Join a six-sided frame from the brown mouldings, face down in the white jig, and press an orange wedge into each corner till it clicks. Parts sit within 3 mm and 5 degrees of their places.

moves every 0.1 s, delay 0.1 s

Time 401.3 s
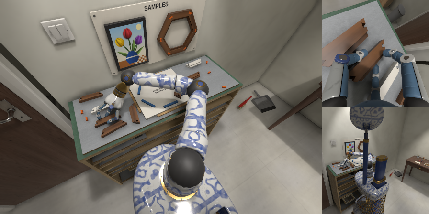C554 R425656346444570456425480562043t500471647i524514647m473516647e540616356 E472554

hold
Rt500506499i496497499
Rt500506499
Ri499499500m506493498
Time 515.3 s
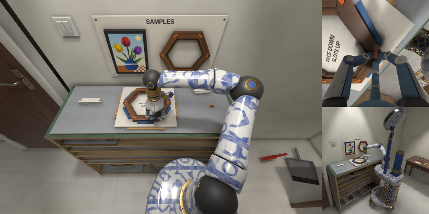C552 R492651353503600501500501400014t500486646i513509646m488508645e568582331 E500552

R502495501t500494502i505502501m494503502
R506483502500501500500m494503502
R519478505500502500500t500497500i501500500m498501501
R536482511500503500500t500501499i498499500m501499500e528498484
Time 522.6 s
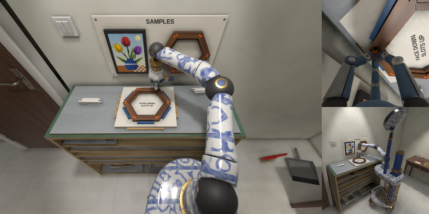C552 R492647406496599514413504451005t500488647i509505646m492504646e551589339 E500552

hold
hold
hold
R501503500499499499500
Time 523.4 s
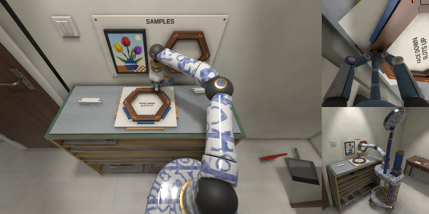C552 R492650406497599513413504450005t500488647i509505646m492504646e551590339 E500552

R500501500
R500501499
R500501498
R500501498499500500500
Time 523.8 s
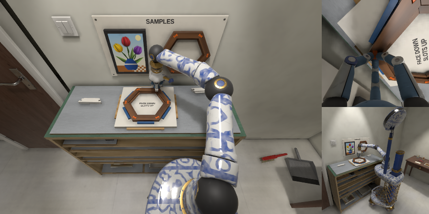C552 R492650406498599513413505450005t500488647i509505646m492504646e550590339 E500552

R500500500497500500500
R500501502494500499500
R499501502492500497500
R499501502492500497500
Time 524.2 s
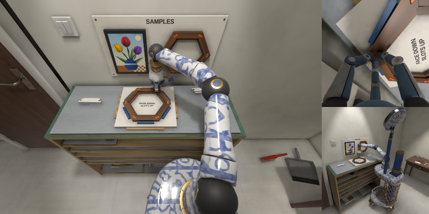C552 R493651406499600507413502450005t500488647i509505646m492504646e548591340 E500552

R499502502494500498500t500507496i492495495m507496495
R500502501497500499500t500507497m507496496
Rt500507497i491495495m508495496
Rt500508496i490494494m509495495
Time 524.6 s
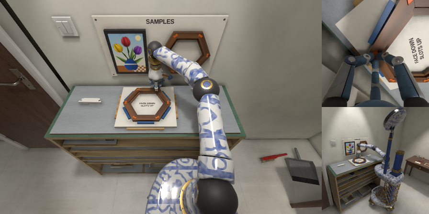C552 R492651406501600499413501450005t500489646i509505646m492504646e540593342 E500552

R500501500500500500500i490493494m510494494
hold
Rt500506498i492495496m507496496
Rt500502499i497498499m502499499
Rt500499500i501500500m499500500
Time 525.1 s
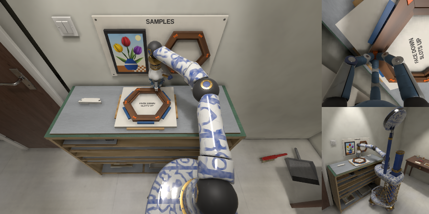C552 R492651406501600499413501450005t500489646i509505646m492505646e540593342 E500552

Rt500498500i501501500m499501500
Rt500498500i502501500m498501500
Rt500497500i502501500
Ri502501500m498501500
Ri503501500m498502500
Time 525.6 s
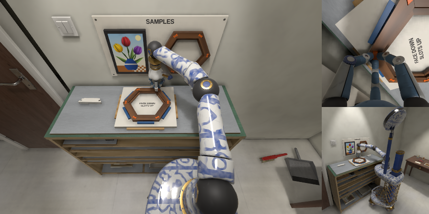C552 R492651406501600499413501450009t500486646i510506646m490505646e540593342 E500552

Rt500498500m498502500
Ri502501501m498502501
Rt500498501i502501501m498501501
Rt500498501
Ri502501501
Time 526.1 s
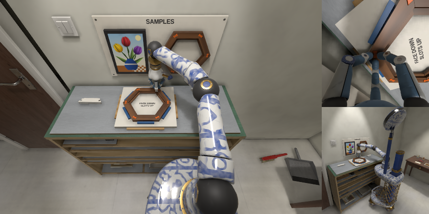C552 R492651406501600499413501450013t500484646i512507646m489507646e540593342 E500552

R500499500
R503491496500502501500
R508482489500505503500t500501500i500501500
R519484475499513508500e549487489
R528491462498522512500e573490480
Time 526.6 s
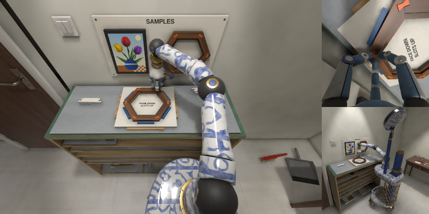C552 R495646403498600499411498455014t500484646i513508646m488507646e544590341 E500552

R533497455497528515500e581494471
R531500455495528516500m499501500e575498465
R525502463495521513500e555501469
R518504474496512508500e535502477
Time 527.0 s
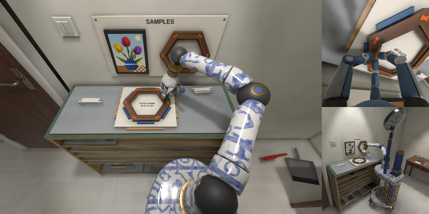C552 R507645385477597501403477492014t500485646i513508646m487507646e576587329 E500552

R509504486497505504500e517504489
R503504495498502501500
hold
Ri501500500
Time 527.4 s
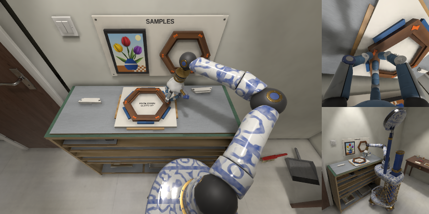C552 R510647379472596500404472501015t500485646i513508646m487508646e585588323 E500552

hold
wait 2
Rt500497499i498498500m502498500
hold
Rt500497499i498498500m503498500
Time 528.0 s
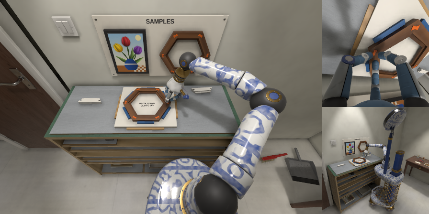C552 R510647380472596500404472501014t500483645i512507646m488507646e585588323 E500552

R500500500t500496500i497499500m503499500
Rt500495500i497499500m503499500
Rt500495501i497499500m503498500
Rt500494501i497498500m503498500
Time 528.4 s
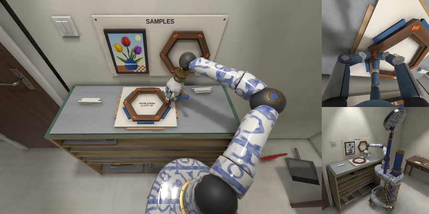C552 R510647380472596500404472501014t500478645i510506646m491506647e585588323 E500552

Rt500494501i497498499m504498499
Rt500494501i497498499
Rt500494500
Rt500494500
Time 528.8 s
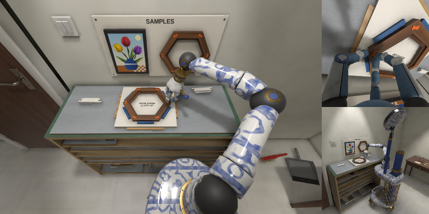C552 R510647380472596500404472501014t500471647i507504646m493504646e585588323 E500552

Rt500494500i498499499
R500500500t500494500
R500504500t500494500
R500507500500499500500
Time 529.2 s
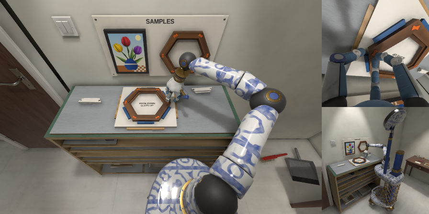C552 R510647380472596500404472501019t500463647i507504646m493504646e585588323 E500552

R500508500
R500508500
R500509500
R499509500
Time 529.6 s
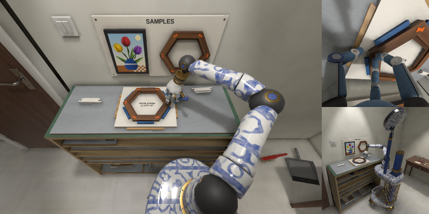C552 R510650380472596500404472500021t500460647i507504646m493503646e585589323 E500552

R499511500i499500500m501500500
R499513500
R499515500
R499516500
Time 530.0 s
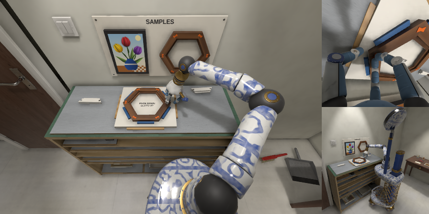C551 R509651380472596501404472499021t500460647i507503645m493503645e585590324 E500552

hold
Rm501500500
hold
hold
R498501498499502499500e499500501
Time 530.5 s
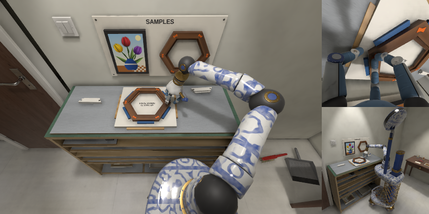C551 R509651380472596501404472499021t500460647i506503644m492503644e585590324 E500552

R495488493498506498500e499491497
R488481480499519498500e498475490
R483482468499531497500e497462483
R482490466499537498500e493458481
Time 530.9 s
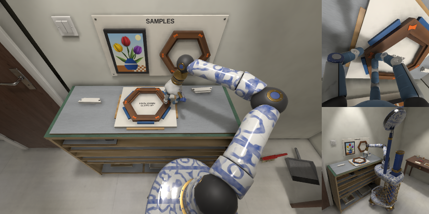C552 R506646374475597505405475519021t500460647i507504646m492503645e585580319 E500552

R483497469500539499500e489459481
R484500468501539500500e483459480
R484501468501538502500e479460480
R485502471501530503500e479467483
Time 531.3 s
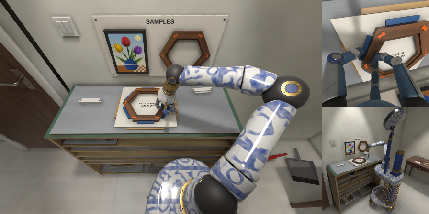C552 R499644362482597517426476563021t500460647i507504646m492503645e580566313 E500552

R488503477501521502500e481476488
R493504487500511501500
R497503496
R500502500
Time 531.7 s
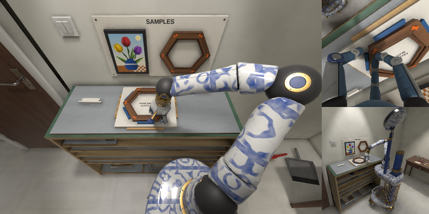C552 R495646352487596524451473583021t500460647i507504646m493503645e572555308 E500552

hold
hold
hold
hold
R500505499
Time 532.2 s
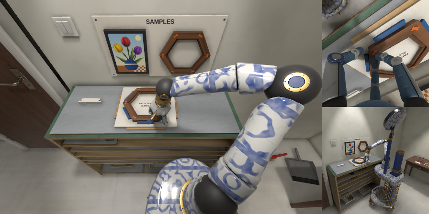C552 R494646352486596523451473583021t500460647i507504646m493503645e572555308 E500552

R500510499500501501500
R500510500
R500508500
R500509501
